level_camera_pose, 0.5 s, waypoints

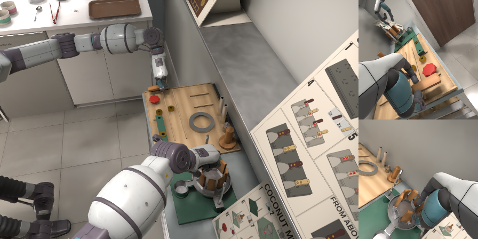R 99 840 496, 10 99 6, 88 -11 46, 14, tips 21 34 153, 23 82 155, 8 55 93. L -74 973 1053, 11 99 1, -27 2 96, 10, tips 24 -36 133, 27 -77 136, 9 -56 79. Base. Camera 1027, 1 76 65, 100 -2 0
R525710374510599506588489546014t500500500i500500500m500500500 L482743513511599501473502596010t500500500i500500500m500500500 B500500500

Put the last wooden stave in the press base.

R498704389520594530554465576013 L480730481487596477452514587000t501496498i500504498
